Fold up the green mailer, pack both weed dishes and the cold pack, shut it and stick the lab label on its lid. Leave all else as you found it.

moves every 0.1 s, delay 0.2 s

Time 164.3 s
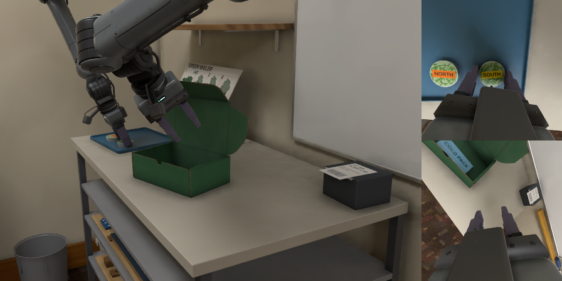C515 R484559483545576547582444513044e502483402 L421606633533593517545501411060e367472629

L500500500500500500497
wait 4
L493480496
L488460490
L490457481500499500500
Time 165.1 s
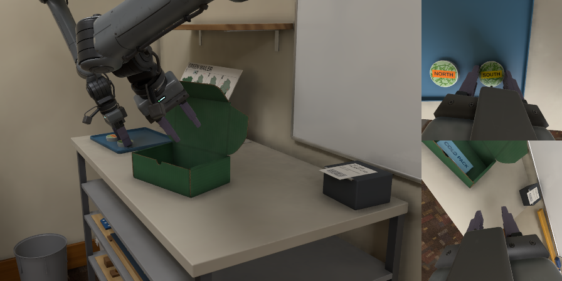C515 R484559483545576547582444513044e502483402 L421606633533593517545501411056e367472629

L501465469500499500500
L511477458500498500500e496493501
L516487454500498500500e508505501
L518492453500498500500e513513500
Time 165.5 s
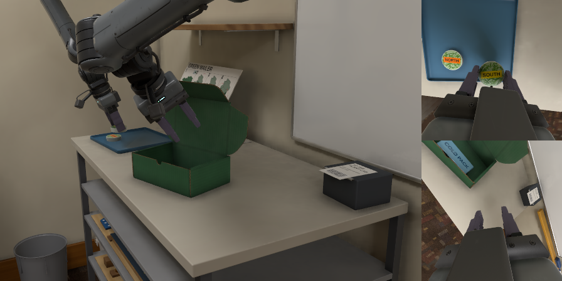C515 R484560483544576547582444513044e502483402 L418590625532593518546501411056e355461631

L518494452500498500500e515517499
L519494452500498500500e517519498
L519494453500498500500e522522496
L519494453500498499500e523523495
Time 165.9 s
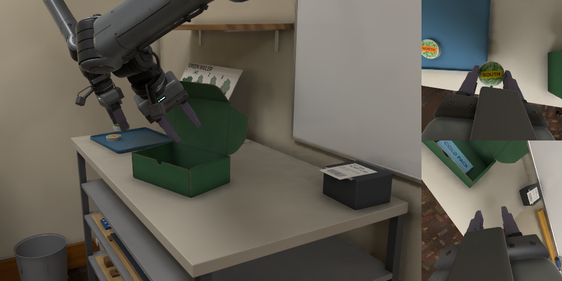C515 R484559483545576547582444513044e502483402 L426585602532593519549501413056e362468630

L519494453500498499500e524525492
L521495454500498500500e526527489
L526495456500498500500e527529486
L531497460500498500500e524532481
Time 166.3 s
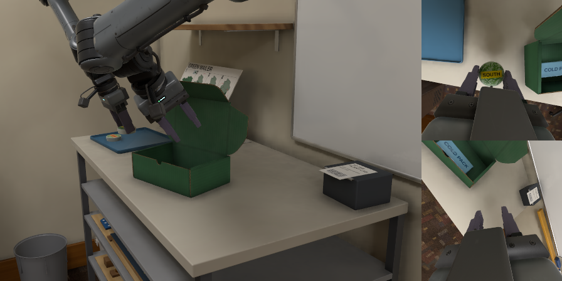C515 R484559483545576547582444513044e502483402 L433582583532593520551501414056e370476628

L534499464500498500500e520535476
L538500467500498500500e517536470
L540500469500498500500e517535465
L541501469499498500500e519532463
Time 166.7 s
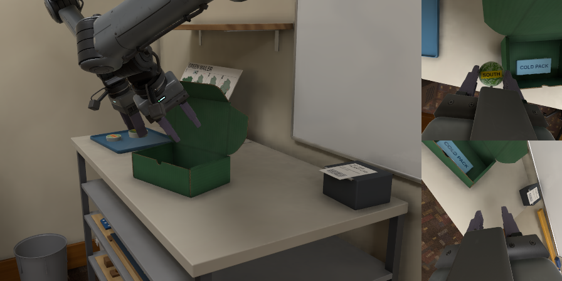C515 R484559483545576547582444513044e502483402 L446581565531593521554501416056e381490620

L541501469500498500500
L540500470500498500500
L540500470500498500500
L541501470500498500500
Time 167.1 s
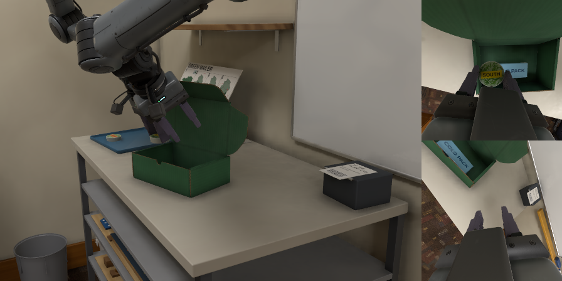C515 R484559483545576547582444513044e502483402 L463582552530593522557501418056e389504604

L539500471
L524499482500499499500
hold
L499500501500500500500
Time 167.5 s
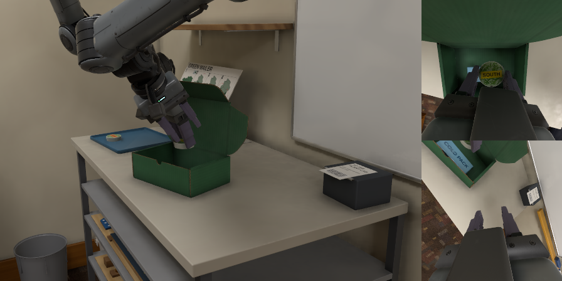C515 R484559482545576547582444513044e502483402 L481582538529593522559501419056e402511587

hold
hold
L504515504
L508530508
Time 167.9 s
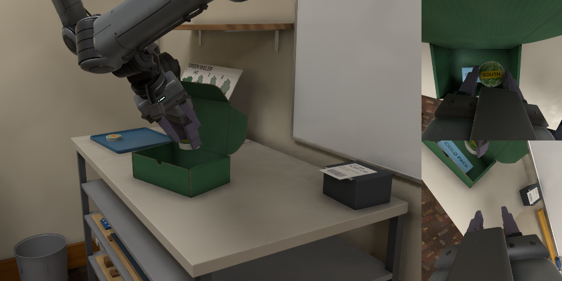C515 R484559483545576547582444513044e502483402 L482582537529593523560501420056e403511586

L511535509e517496498
L510534508
L510534508
L509532507500499500500
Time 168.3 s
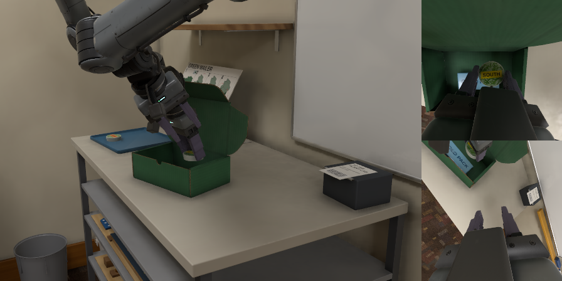C515 R484559483545576547582444513044e502483402 L485592539529593523560501420056e408510585

L507521505
L503511502
L501507502
L501506501500500500510
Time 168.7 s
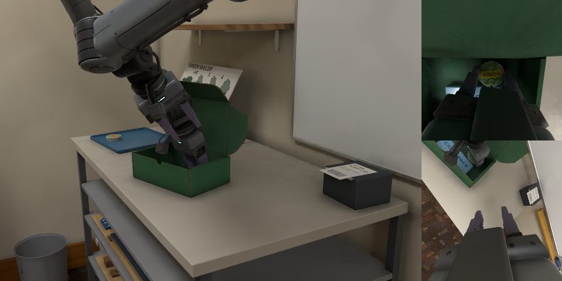C515 R484559482545576547582444513044e502483402 L490605542529593523560501420056e413510581

L501504501
hold
hold
hold
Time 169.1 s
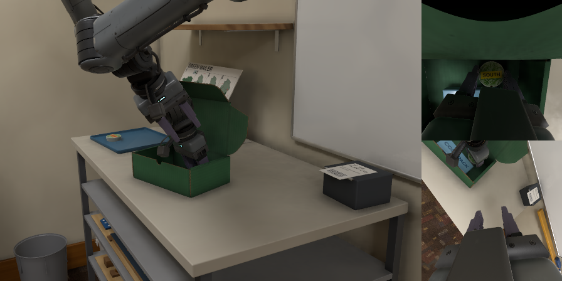C515 R483560483545576547582444513044e502483402 L490607542529593524560501420056e414510580

hold
L500502500500500500500
hold
hold
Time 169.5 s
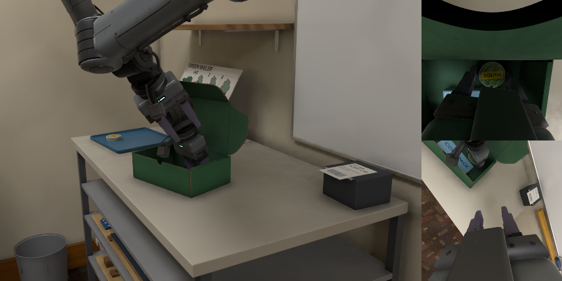C515 R484560483545576547582444513044e502483402 L490607543529593523560501420065e414510580

L495481495
L489460489500501500500
L487451487e484500515
L485453491501501500500
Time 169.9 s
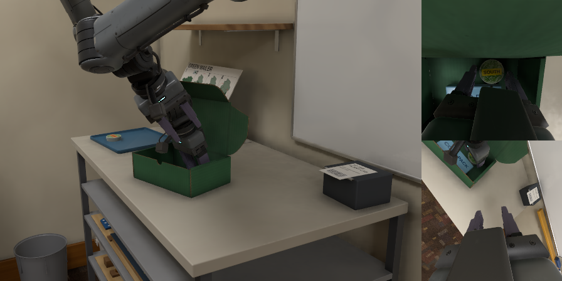C515 R484559482545576547582444513044e502483402 L489601541530593522560500420066e413510581

L477462502501502500500
L464475515500502501503
L458487526500502501500
L457495529501502500500
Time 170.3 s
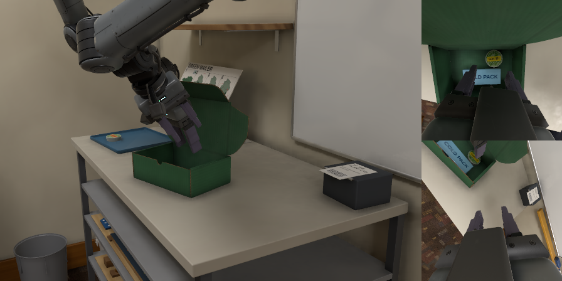C515 R484559482544576547582444513044e502483402 L477582541530593522557500418066e399510591

L457498530501502500500
L457498531500502500504e476473539
L457499531500502500500e480468539
L458499531500502500500e484465538
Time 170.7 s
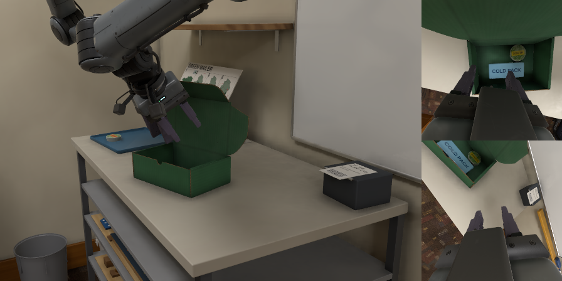C515 R484559482544576547582444513044e502483402 L461581552531593521555501417070e389504603

L458499531e486463535
L461500534500501501500e485462531
L466502538500502501500
L470503542500502500503
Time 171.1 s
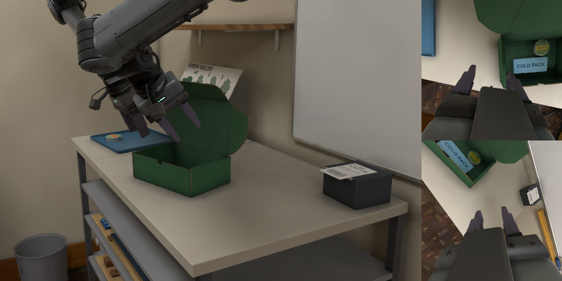C515 R484559483544576547582444513044e502483402 L443580566531593520553501415070e382489620

L473504544500502500500
L476504546500502500504e472471510
L479504547500502500500e474472508
L479505548500502500503e474474505
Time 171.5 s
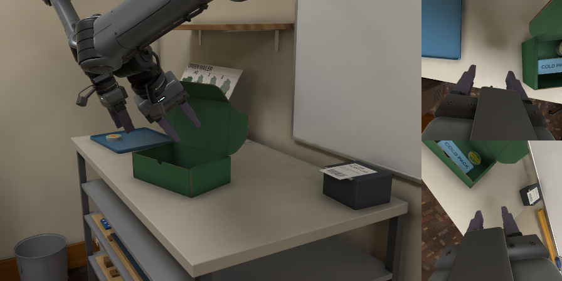C515 R484559482544576547582444513044e502483402 L429582588532593519550501413072e369471630

L477506547500502500500e475477502
L477505547500502500500e477479500
L478504546500502500500e481482499
L479504547500502500500
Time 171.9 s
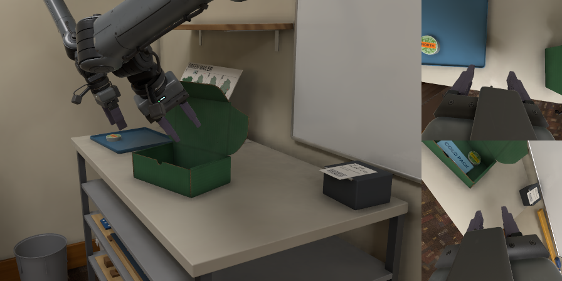C515 R484559482544576547582444513044e502483402 L420584609532593518547501412075e358461631

L478505547500502500500
L478505547500502500503
L478505546
L478504547501502500504
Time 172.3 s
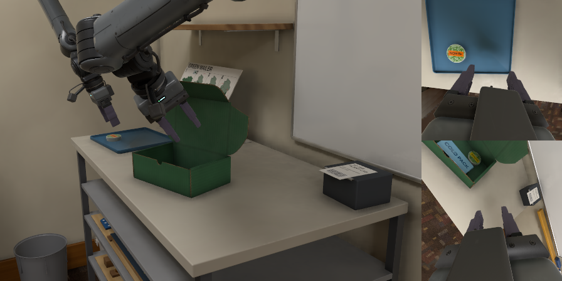C515 R484559483544576547582444513044e502483402 L410586630533593517545500410075e351455631

L478504547
L479504544500501501500
L488503527500501500500e504499502
L497501508500501500500
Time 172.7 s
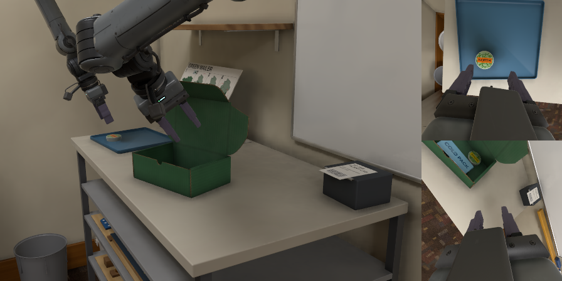C515 R484559483544576547582444513044e502483402 L402588648533593517543501410079e349453630

hold
hold
hold
hold
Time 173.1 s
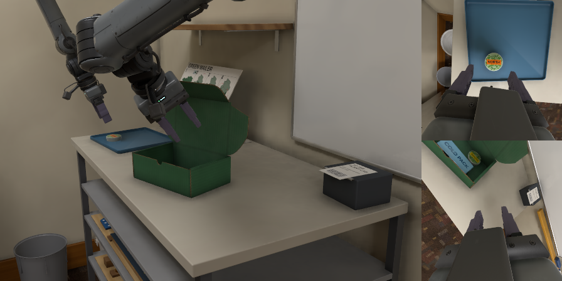C515 R484559482545576547582444513044e502483402 L400588652533593516542501409079e350453631

L505514501500499500497
L510529502500498500500
L514534501
L512532501500498500500
L508525502
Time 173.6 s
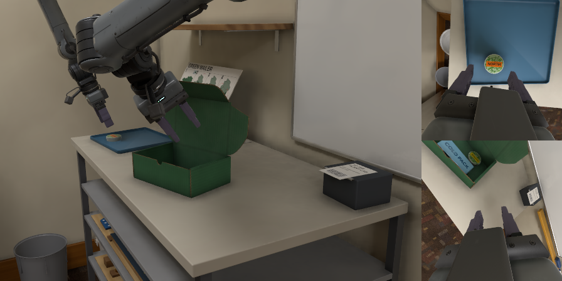C515 R484559483545576547582444513044e502483402 L403597653533593516543500410079e358462631

L506516502
L502507502
L500502501
L499500500500500500497
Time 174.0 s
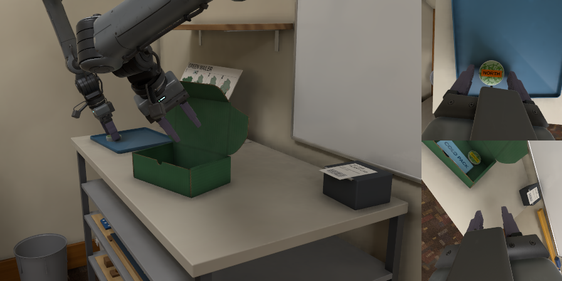C515 R484559482545576547582444513044e502483402 L406606653533593517545500410076e364468630

hold
hold
hold
L500500500500500500497
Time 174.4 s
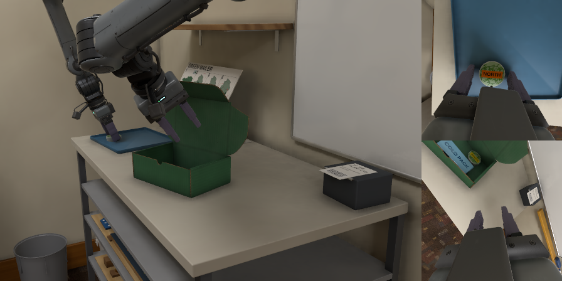C515 R484559482545576547582444513044e502483402 L406606653533593517545500410076e364469630

hold
L500500500500500500497
hold
L500500500500500500497
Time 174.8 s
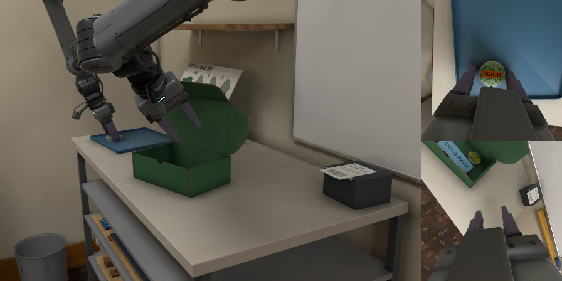C515 R484559483545576547582444513044e502483402 L406606653533593517545500410067e364469630

hold
L500500500500500500497
hold
L500500500500500500497
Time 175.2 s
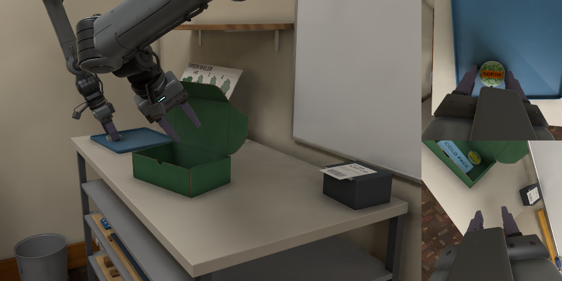C515 R484559483545576547582444513044e502483402 L406606653533593517545500410061e364469630

hold
L500500500500500500497
hold
L500500500500500500497
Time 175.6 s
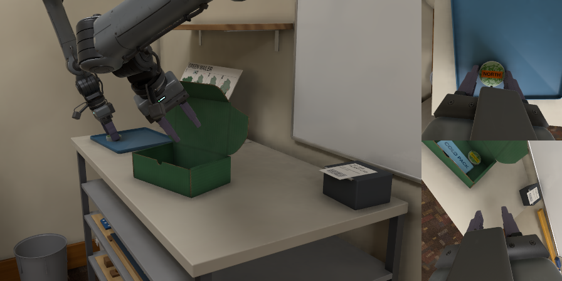C515 R484559483545576547582444513044e502483402 L406606653533593517545500410056e364469630

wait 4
L494479496
L489459490e471462506
L492457480
L503466467500499500500
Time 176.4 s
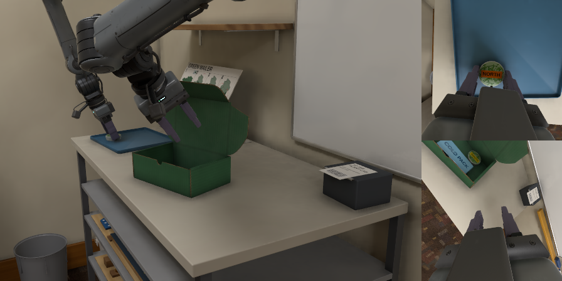C515 R484559482545576547582444513044e502483402 L405600652533593517545501410056e358461631

L514479457500498500500
L520489455500498500500
L523494453500498500500
L523495453500498500500
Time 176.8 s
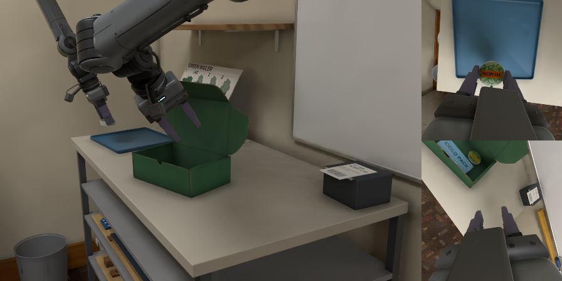C515 R484559482544576547582444513044e502483402 L405588640532593518546501411056e351454631

L523496453500498500500e515511503
L523496453500498499500e519514503
L524495453500498499500
L522496453499498500500
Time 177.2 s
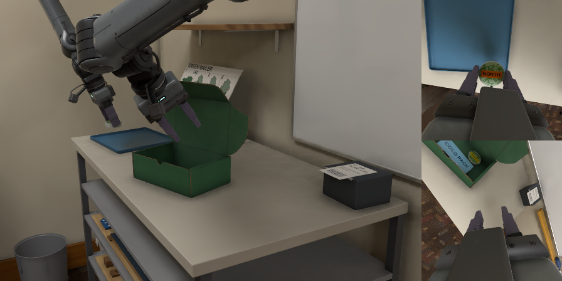C515 R484559483545576547582444513044e502483402 L417585616532593519549501413056e357460632

L523496453499498500500
L523496454500498500500e527524497
L523495453500498500500e530525495
L523495454500498500500e530527492
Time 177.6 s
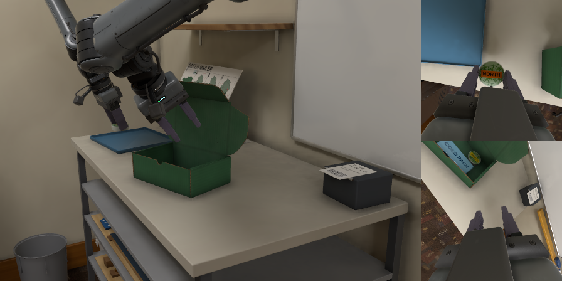C515 R484559483545576547582444513044e502483402 L426583596531593520552501415056e367469631

L525496455500498500500e530529488
L529498457500498500500e528532483
L535499461500498500500e522535477
L539500466500498500500e516538472
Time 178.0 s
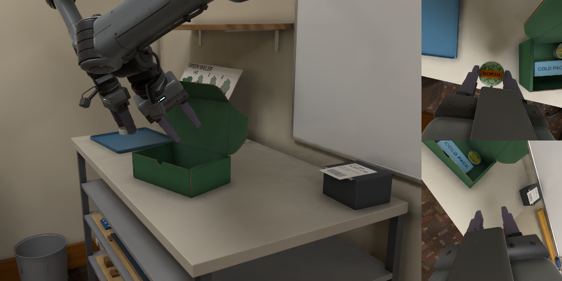C515 R484559483545576547582444513044e502483402 L437581575531593521555501416056e379482625

L541500469500498500500e514539467
L542500471500498500500e515537463
L543501471500498500500e519532461
L541501473500498500500e522526464
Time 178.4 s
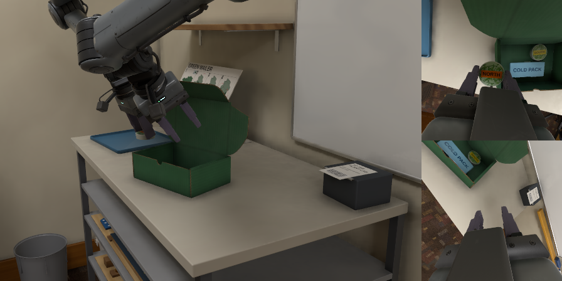C515 R484560483545576547582444513044e502483402 L454581560530593522557501418056e386499611

L526500483
hold
hold
hold
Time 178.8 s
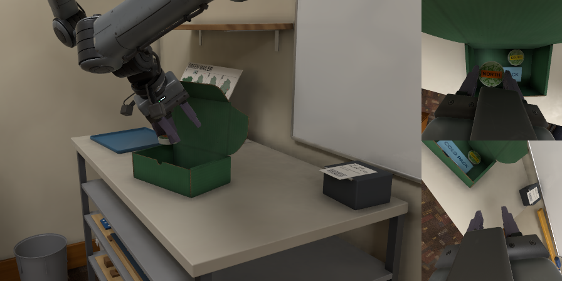C515 R484559482545576547582444513044e502483402 L468582551529593523559501419056e392506601

hold
hold
L504515504
L509529507
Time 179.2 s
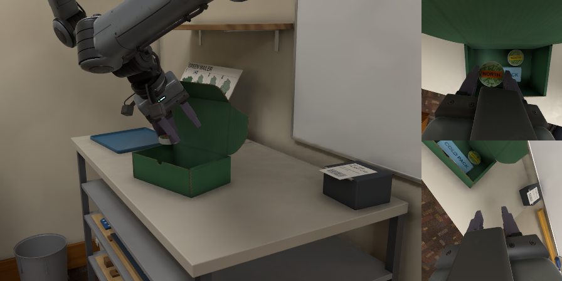C515 R484559482545576547582444513044e502483402 L467582551529593523559501419056e392506601

L511534508
L510534508
L509534508e517500494
L509532508e516501492
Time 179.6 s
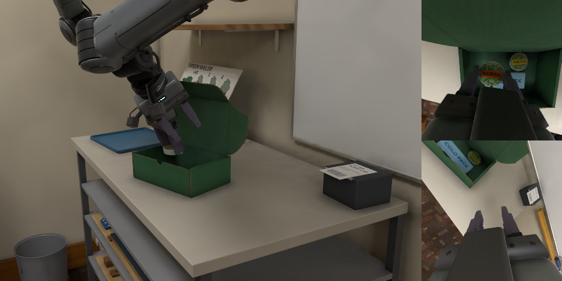C515 R484559483545576547582444513044e502483402 L471594554529593523559501419056e399505600

L507522506e510501493
L503511502e505501496
L501507501
L501506501500499500510
